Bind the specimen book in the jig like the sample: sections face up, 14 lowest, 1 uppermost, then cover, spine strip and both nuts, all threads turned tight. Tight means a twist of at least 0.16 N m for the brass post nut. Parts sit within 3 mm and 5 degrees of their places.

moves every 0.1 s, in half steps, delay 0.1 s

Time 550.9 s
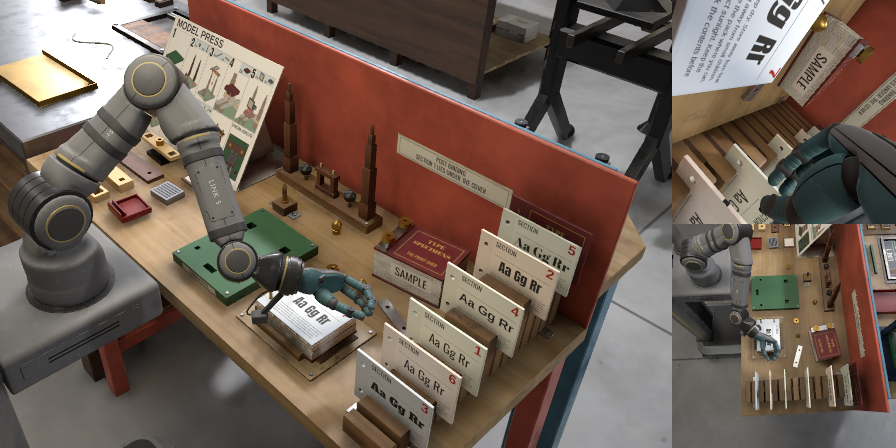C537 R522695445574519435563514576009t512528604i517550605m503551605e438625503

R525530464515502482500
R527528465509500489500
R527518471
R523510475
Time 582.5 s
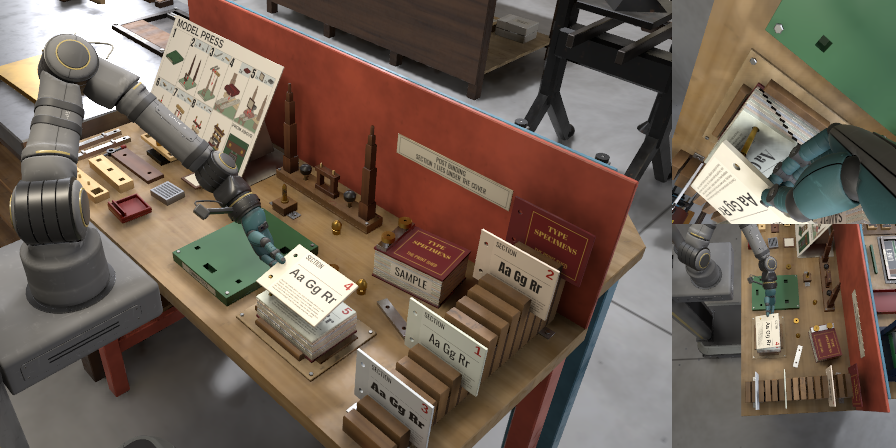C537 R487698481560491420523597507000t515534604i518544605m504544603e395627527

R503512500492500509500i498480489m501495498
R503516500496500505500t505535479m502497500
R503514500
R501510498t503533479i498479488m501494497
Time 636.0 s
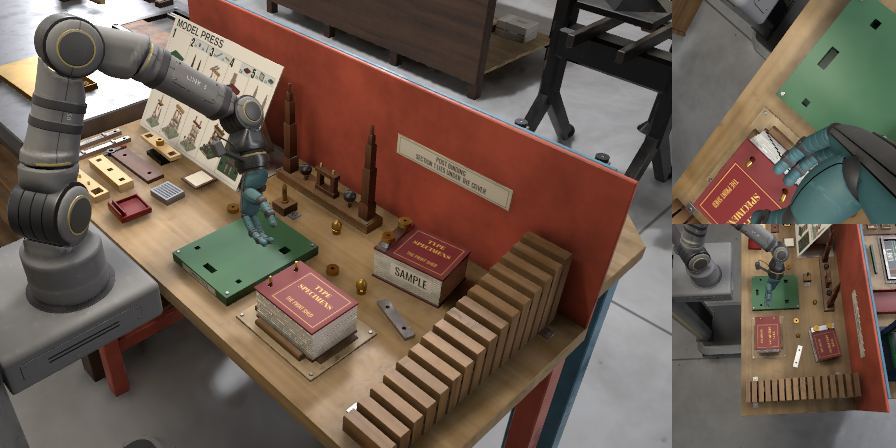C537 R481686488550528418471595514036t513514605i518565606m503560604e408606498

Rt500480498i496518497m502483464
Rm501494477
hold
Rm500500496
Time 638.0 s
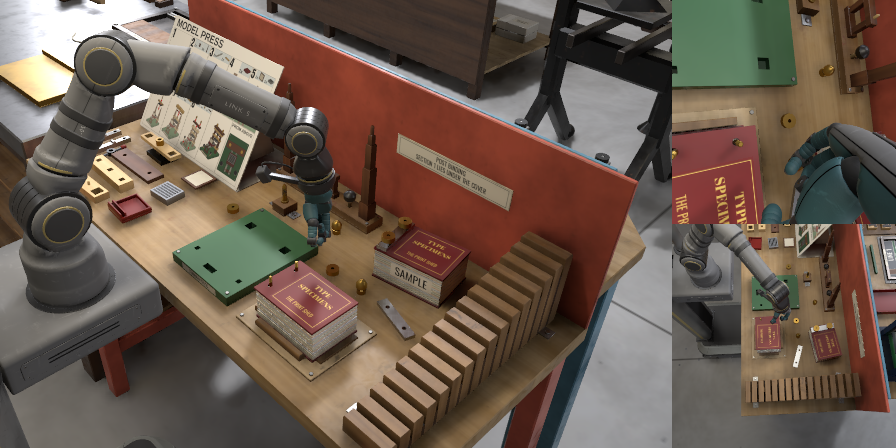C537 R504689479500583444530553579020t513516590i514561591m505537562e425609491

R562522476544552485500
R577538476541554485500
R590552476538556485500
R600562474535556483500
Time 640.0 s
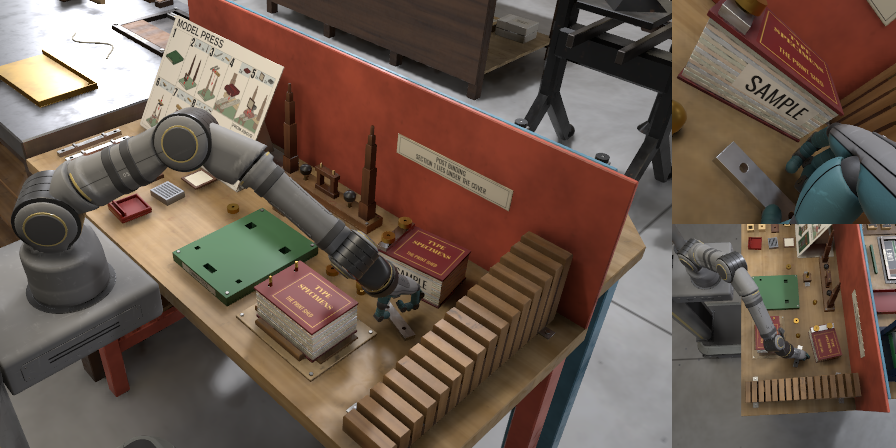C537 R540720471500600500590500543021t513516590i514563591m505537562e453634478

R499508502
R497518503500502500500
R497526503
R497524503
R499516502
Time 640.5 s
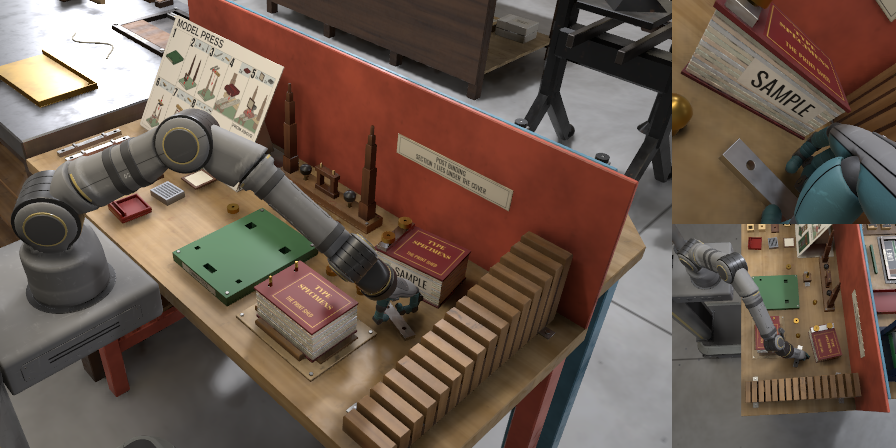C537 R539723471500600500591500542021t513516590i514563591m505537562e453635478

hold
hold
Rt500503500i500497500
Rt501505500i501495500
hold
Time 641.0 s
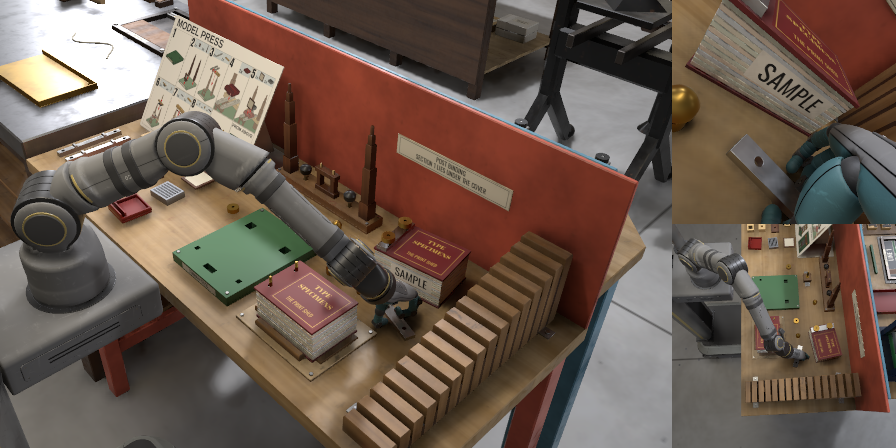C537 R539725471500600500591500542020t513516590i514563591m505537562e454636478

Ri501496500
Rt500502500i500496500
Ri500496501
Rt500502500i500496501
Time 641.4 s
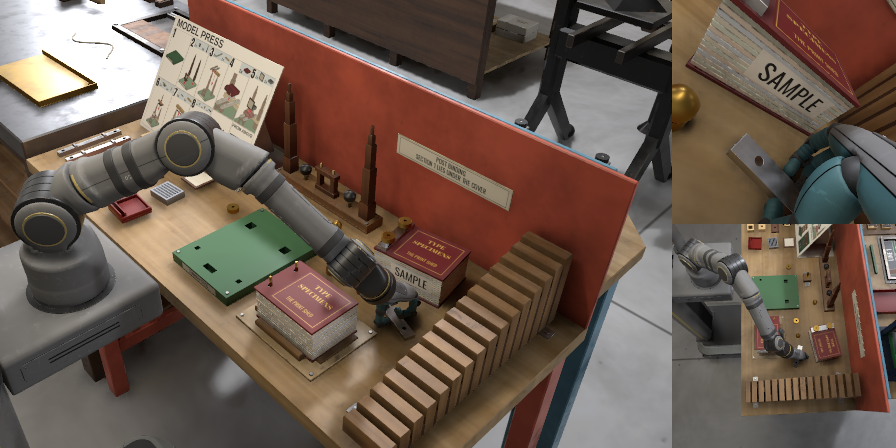C537 R539725471500600500591500542013t514521590i515557591m505537562e454636478

Rt501503500i501496501
Rt500501500i500500501
Rt500501499i500498499
Rt500503498i500496498m500500498
Rt501505498i501494497m500500497
Ri501495498
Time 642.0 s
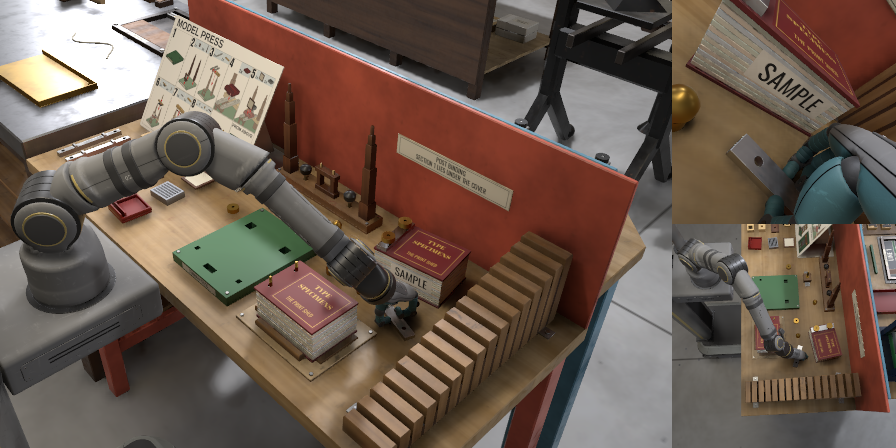C537 R539725471500600500591500542009t514523590i515554591m505537561e454636478

Rt500506498i501494498m500500497
hold
Rm500500497
Rt500505498
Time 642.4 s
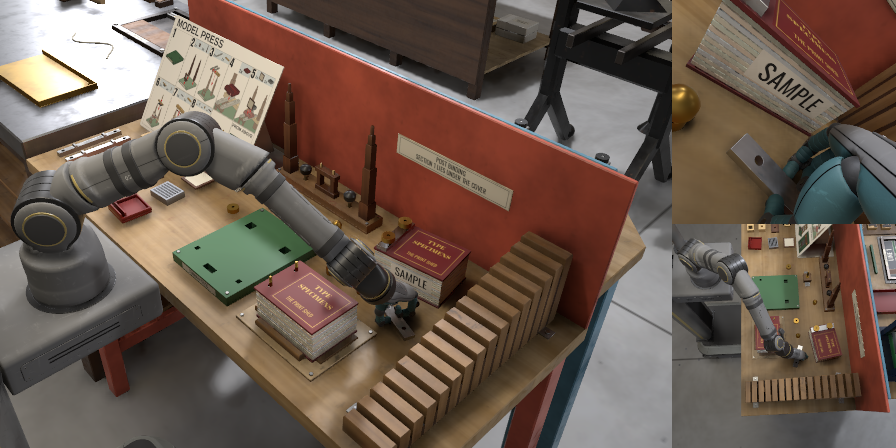C537 R539725471500600500591500542009t514524590i515554591m505537558e454636478

hold
Rm500500498
R502494501
R502486501
R502464501500506500500m500501498e490482515
R497444500500512500500e481470523
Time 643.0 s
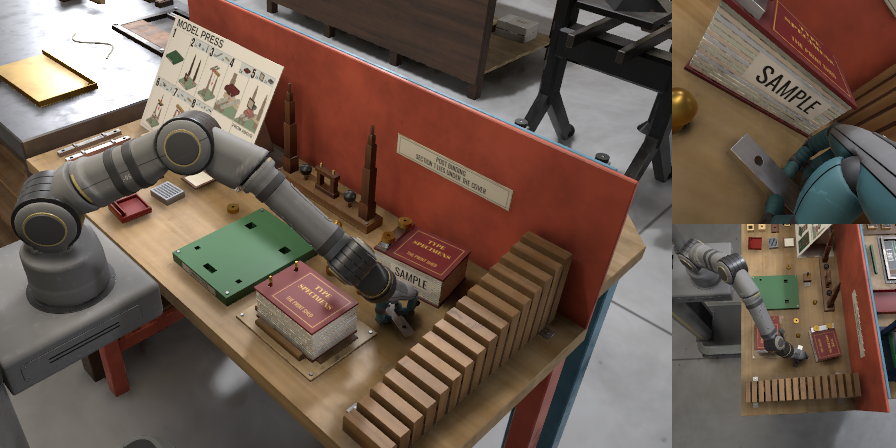C537 R539723471500600500591500542009t514524590i515554591m505537555e454636478

R492424504500522503500
R481418505501532506500
R458418509502544510500
R433426515506552515500
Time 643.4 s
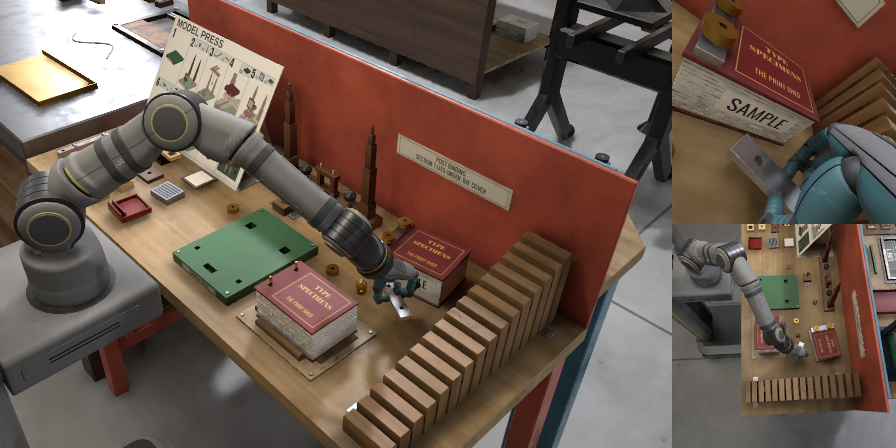C537 R536709472497600501597503524010t514524590i515554591m505538553e446626485

R414432519506556521500
R404438521506558524500
R400442520506560524500
R397446518506562521500e410462558
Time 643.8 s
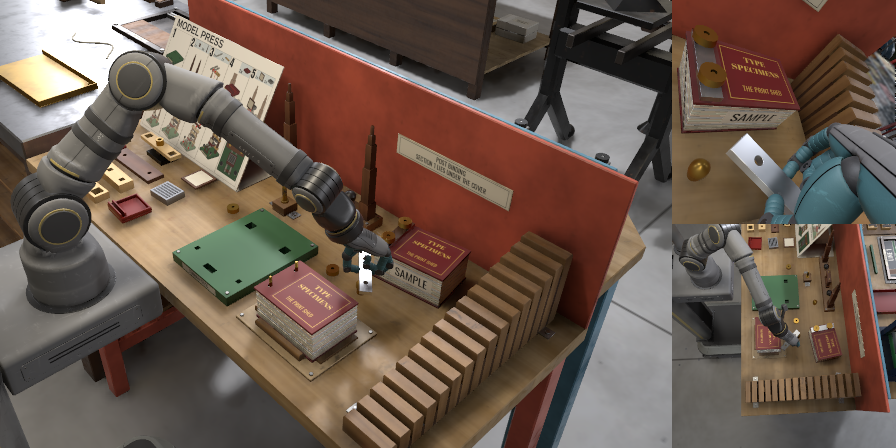C537 R521698475488599507599513494009t514524590i515554591m505538553e436618493

R394456508501562511500e401468556
R392470498492560501500e393480562
R390484489482560493500e388500575
R391492484479558488500e386528595
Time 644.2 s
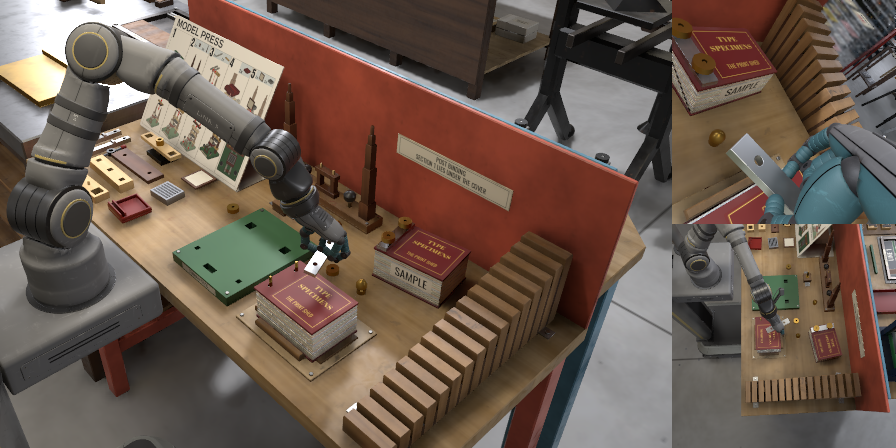C537 R502691476487598512589517458009t514524590i515554591m505538553e418611502

R399498484479554485500e397552602
R415502484480546486500e412564593
R442508488485532490500e443554565
R470512493490518494500
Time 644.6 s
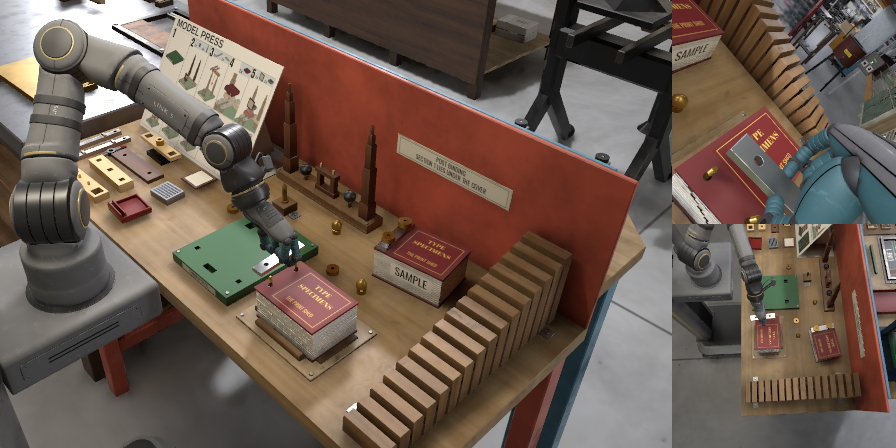C537 R485691473498600503572503430009t514524590i515554591m505538553e400618518

R490510497
hold
hold
R501500498
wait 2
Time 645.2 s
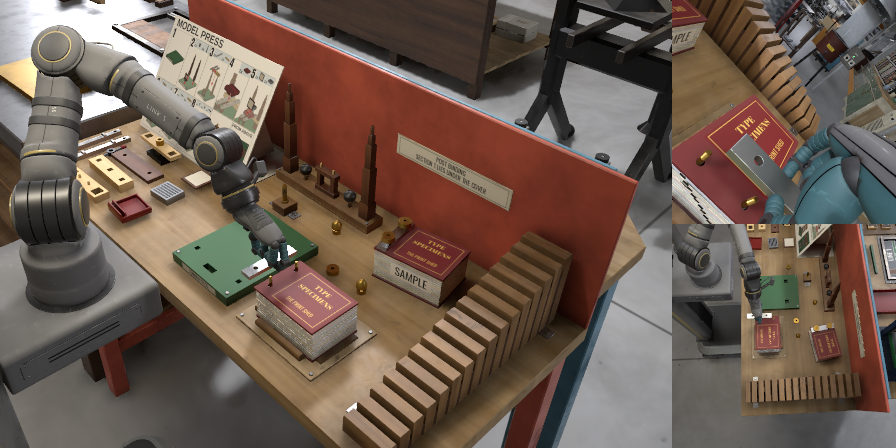C537 R483693473500600500568500427009t514524590i515554591m505538553e396622523

hold
hold
R503500500
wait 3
R512512510
R522522521500500497500
R531530528
R529530527501500496500
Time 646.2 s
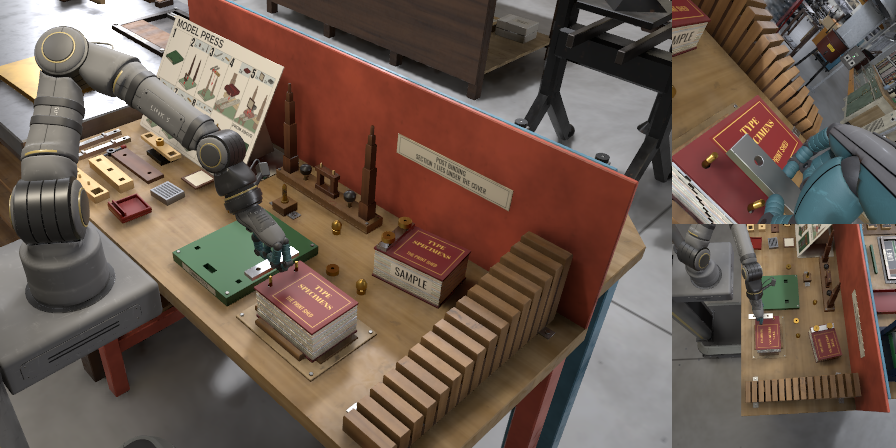C537 R484695474501600500568499427009t514524590i515554591m505538553e397623524

R520526519500500497500
R511520509
R503514503
R501512498
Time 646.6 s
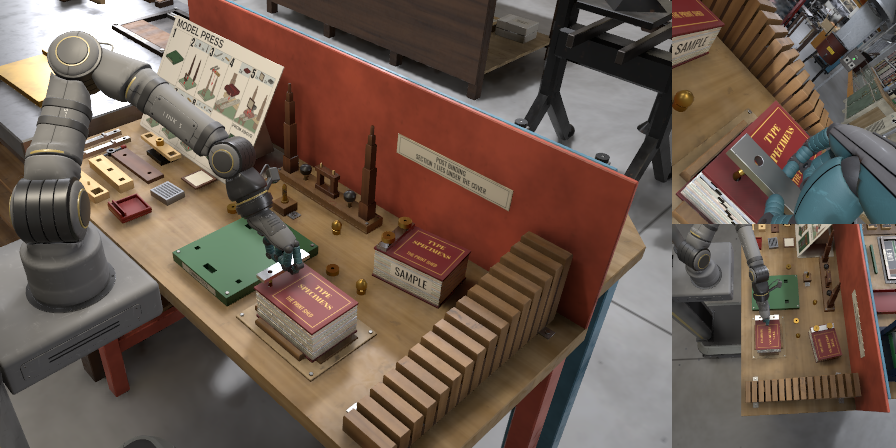C537 R488700478503600499568498427009t514524590i515554591m505538553e400626526

hold
hold
hold
R500506500
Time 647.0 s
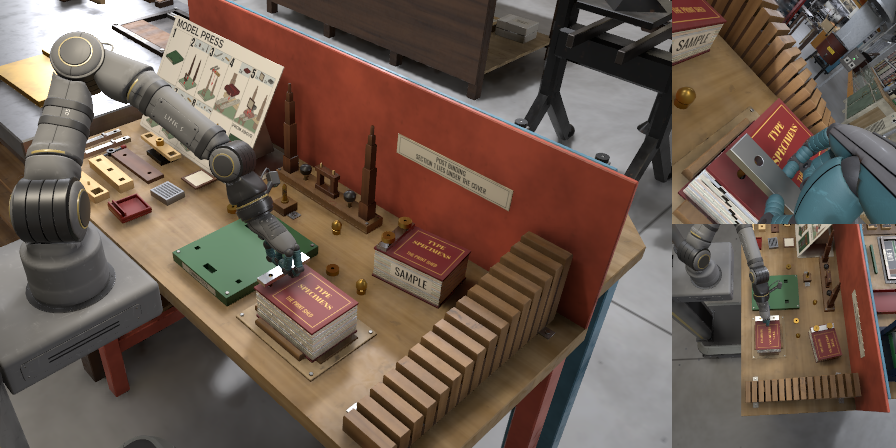C537 R488701478503600499568498427009t514524590i515554591m505538553e401626526

R500512500
R500518500
R500518500
R501516498
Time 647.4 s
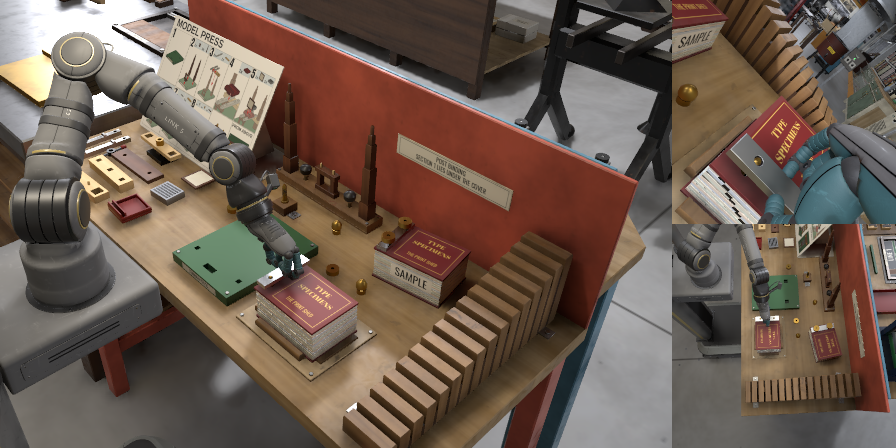C537 R488703478503600499568498427009t514524590i515554591m505538553e402626526

R501512498
hold
hold
hold
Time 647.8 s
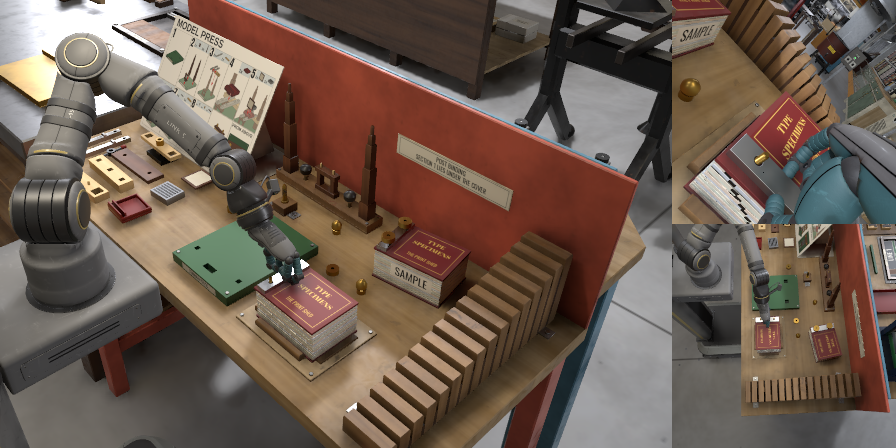C537 R488705478503600499568498427009t514524590i515554591m505538553e403626526

Rt500502499i501496498
Rt500499500i500499500
Ri500501500
Rt500498500i500502500
Rt500498500i500503500
Rt499497500i499503500
Rt499493501i499508500m500499503
Rt499494500i498508500m500499506
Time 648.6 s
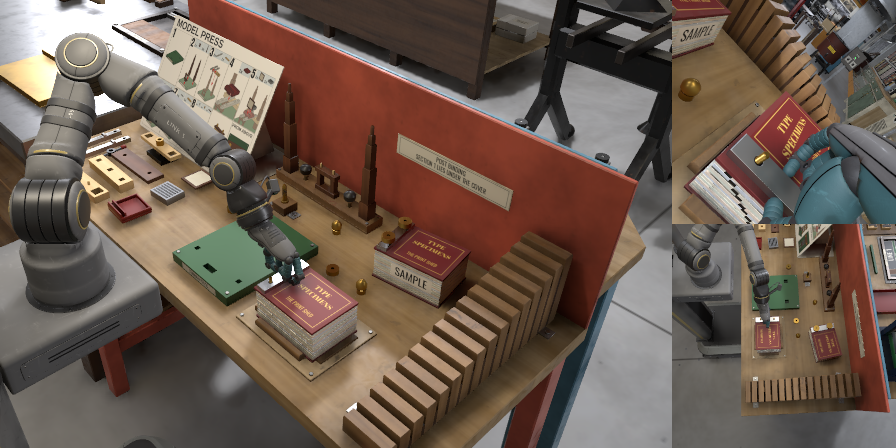C537 R488705478503600499568498427015t514520590i514558591m505538553e403626526

Rt500496500i499507500m500499506
R502502501i500502500m500500505
R502498501t500501500m500500504
R503490500t500501500i500499500
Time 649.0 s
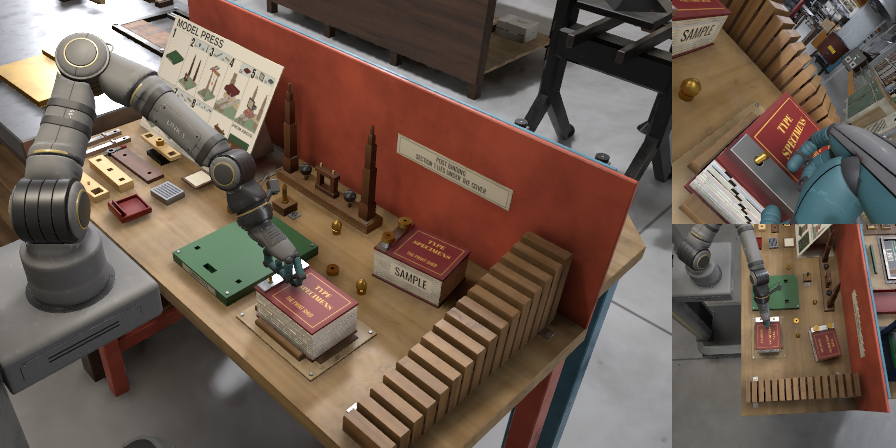C537 R488706478503600499568498427022t513515590i513565591m505536560e403626526

R500474500
R497454503i500499500
R494436508i500499500
R490422512
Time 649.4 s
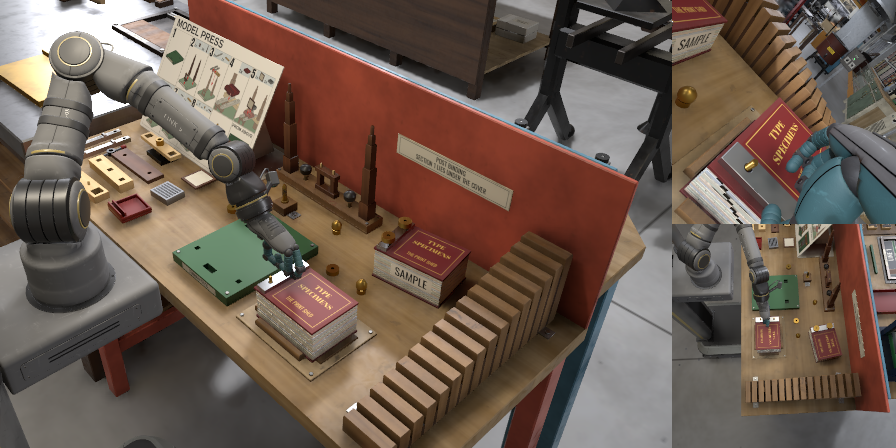C537 R488700478503600500568498427021t513516590i513564591m505536562e401626526

R490424512
R491440511
R495462506
hold
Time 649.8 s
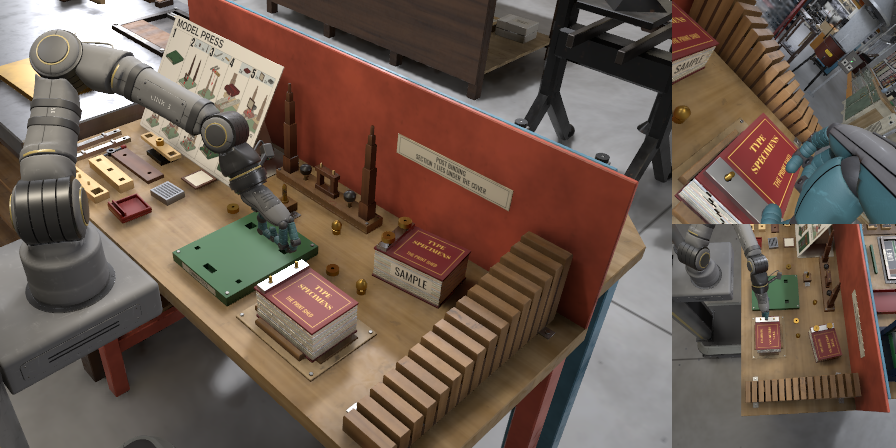C537 R486688480503600500568498427021t513516590i514563591m505536562e394625526

hold
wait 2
Rt500498503i500503505m500500504
Rt501491510i500511511m499501517
Rt502482513i502520512m498519535
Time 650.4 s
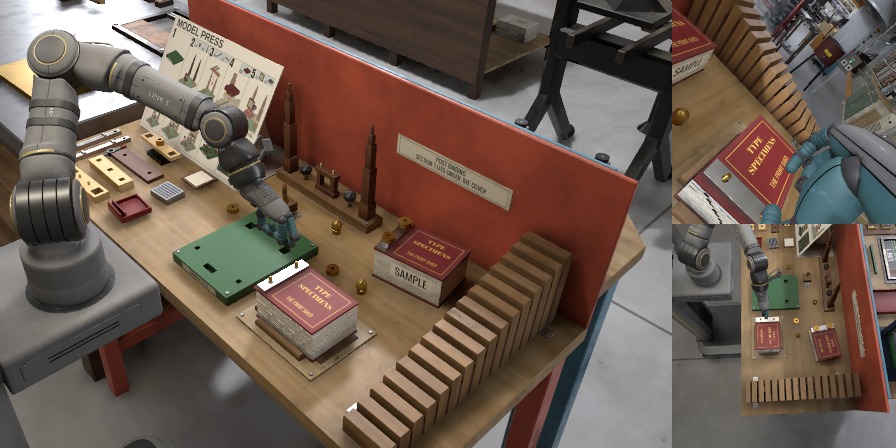C537 R486686481503600499568498427021t513516591i513564593m505536563e393625526

Rt500478509i503521507m498547537
Rt500482503i504513502m499546524
Rt498490500i503505500m500534508
Ri502501500m500516500
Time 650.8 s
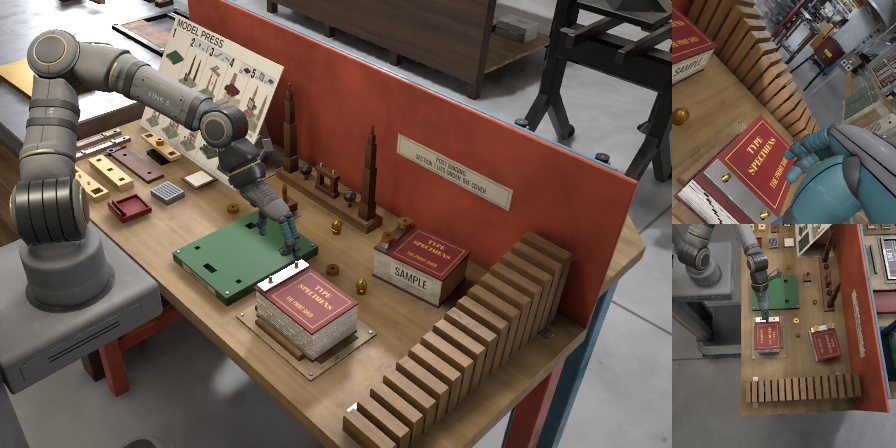C537 R486686481503600499568498427074t514494604i516588604m503574605e393625526

hold
hold
R496500515500494500500t500507501i500497501m500497500
R487500534500486500500t500511501i500492501m500491500
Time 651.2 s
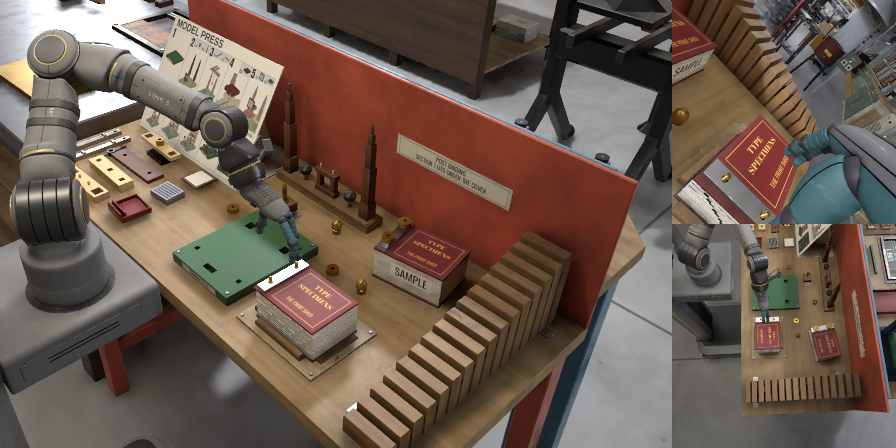C537 R486686481503600499568498427080t513490603i518589604m503589605e393625526

R476502563500472500500t500513501i500489501m500488500
R465506588500458500500t500512500i500488500m500488500
R459510609498444499500t500512500i500489500m500488500
R455512616498438499500t500511500i500489500m500488500
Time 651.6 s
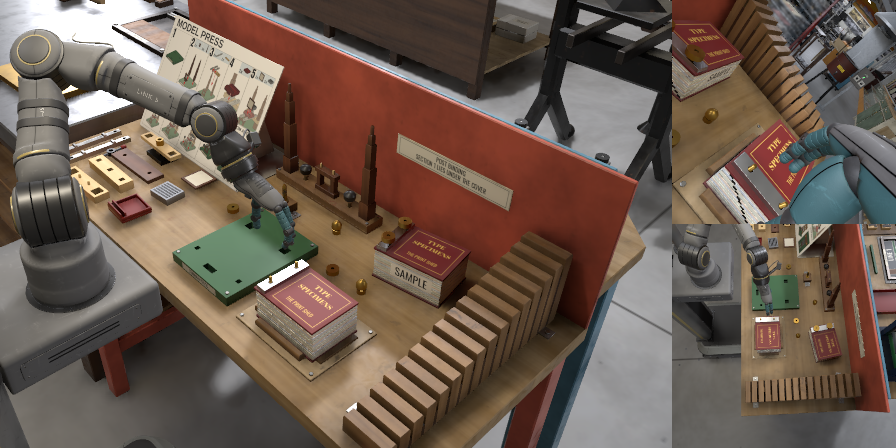C537 R482687490503600500578497438061t513503605i518577606m503577605e384624524

R454514621498434499500t500506500i500494500m500495500
R455516619500434500500t500504500i500496500m500495500
R455522619500436500500m500499500
R456528615499438502500t500511498i500493499m500496499
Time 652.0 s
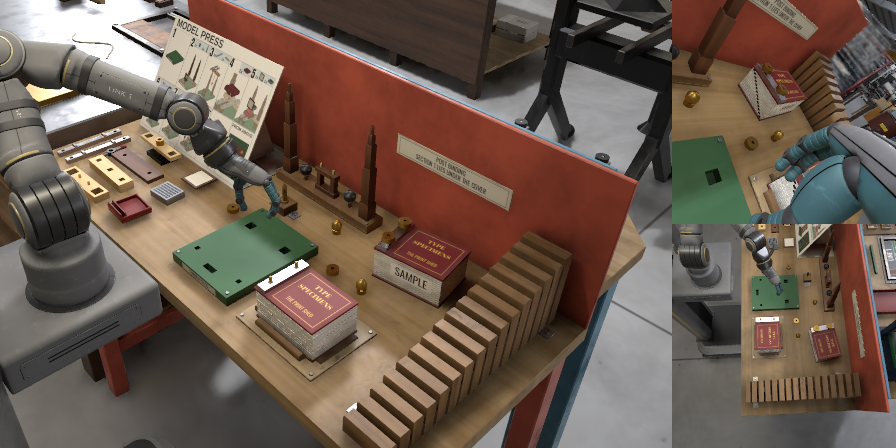C537 R473689512504600499596496473042t513513605i518567606m503567605e371621515

R456536615499442502500t500502500i500497500m500499500
R458542613500442503500t500498500i500499500m500499500
R458546613500444503500i500502500
R459546609500446503500
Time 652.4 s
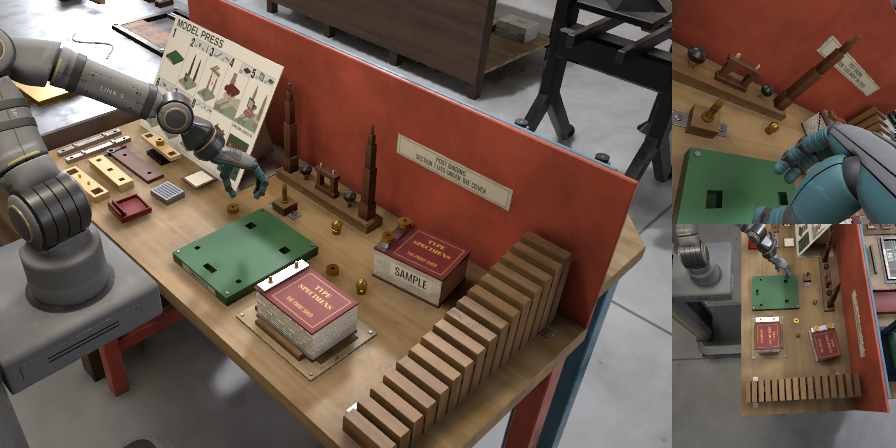C537 R464697535504600500599497515036t513516604i518564605m503565605e372613507

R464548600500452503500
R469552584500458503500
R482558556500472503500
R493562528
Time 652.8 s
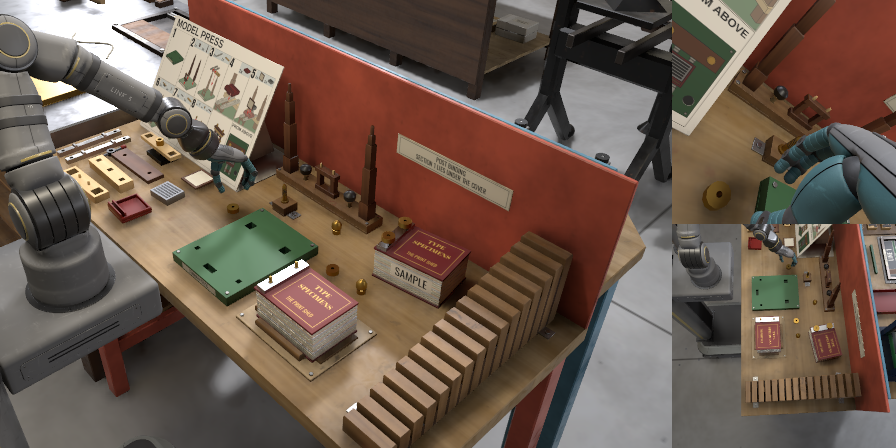C537 R457706553502600500590498543038t513514604i518565605m503565605e382611508

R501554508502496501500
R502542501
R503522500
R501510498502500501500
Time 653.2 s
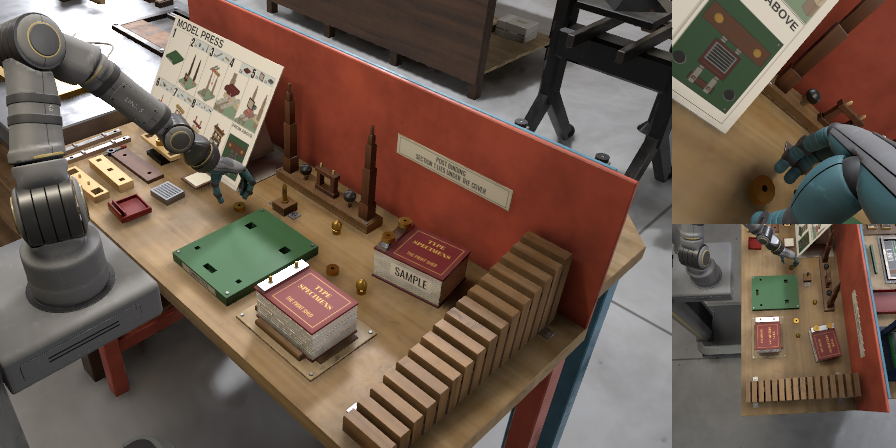C537 R456714555502600500589498546038t513514604i518565605m503565605e388611510

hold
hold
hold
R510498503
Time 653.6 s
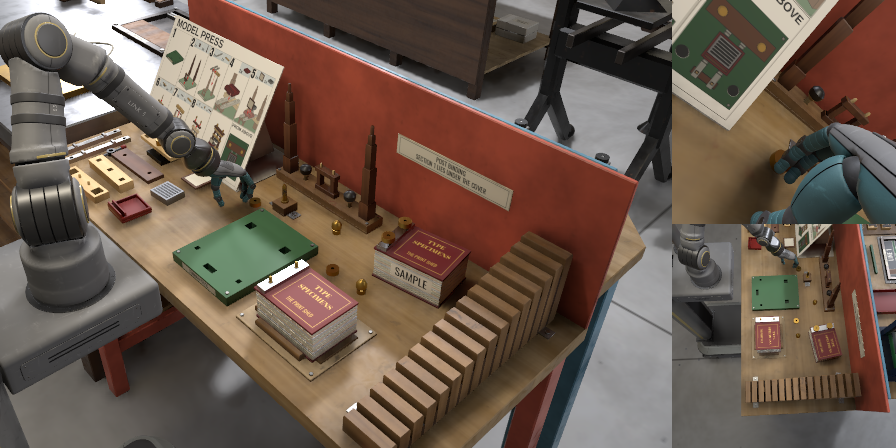C537 R456716555502600501589498547038t513514604i518565605m503565605e390611511

R522496508
R538492516
R549492523
R552494525
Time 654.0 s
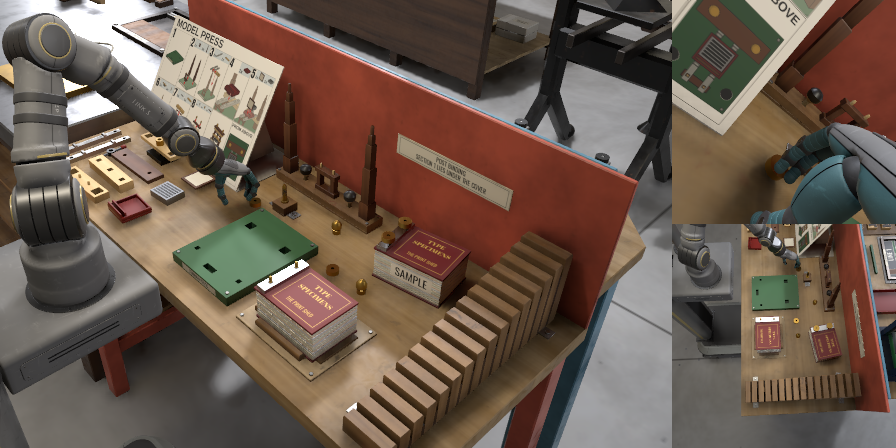C537 R459715556501600501589498546038t513514604i518565605m503565605e392612512

R546500523
R531504516
R516506508
R506506502
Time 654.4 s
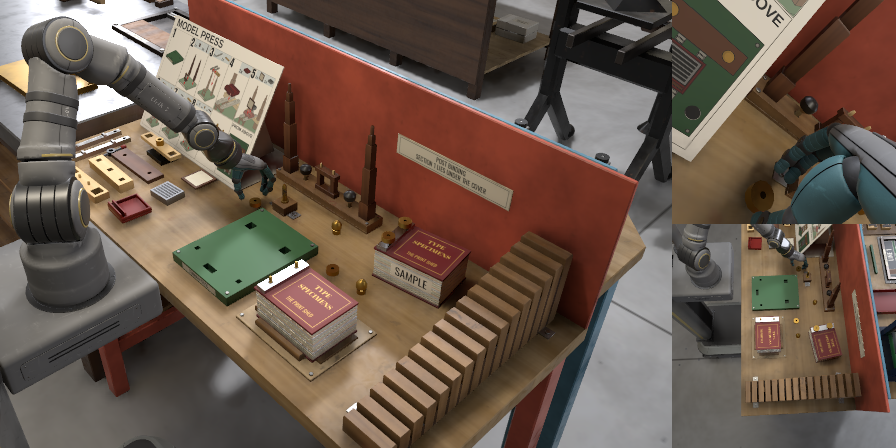C537 R467715561501600500589499546038t513514604i518565605m503565605e397614515

hold
R501500498
hold
hold
hold
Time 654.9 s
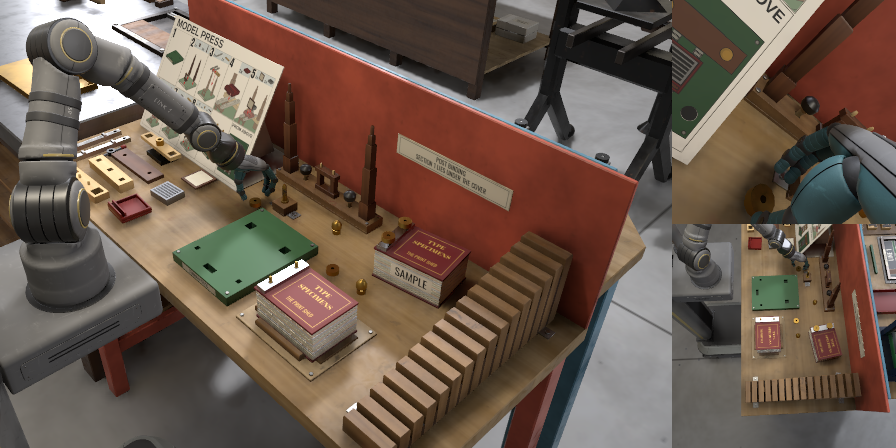C537 R468715561501600501589498546038t513514604i518565605m503565605e398615515

R503510500
R502520501
R502526501
R502524501
R502516501
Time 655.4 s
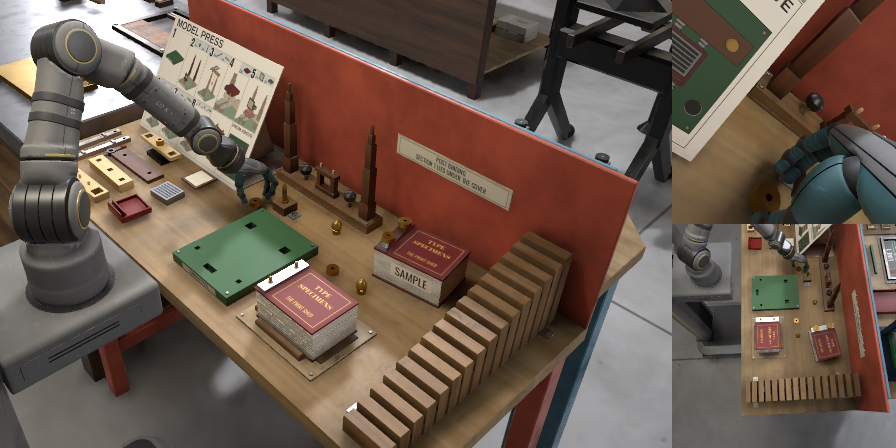C537 R468718561501600501589498546038t513514604i518565605m503565605e400616516

hold
hold
hold
Rt500503500i500498500m500497500
Rt500509500i500492500m500492500
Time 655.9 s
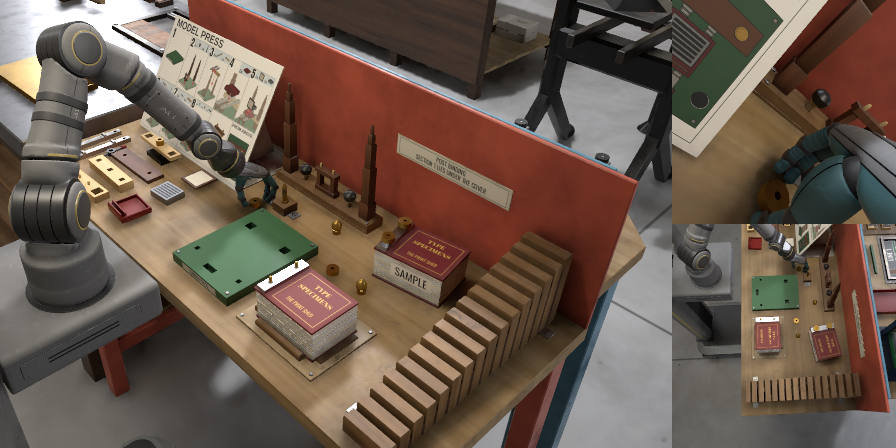C537 R468720562502600501589498546038t513514604i518565605m503565605e401616517

Rt500512500i500488500m500488500
Rt500506500i500493500m500495500
Rt500505499
Rt501509498i500497499m500498499
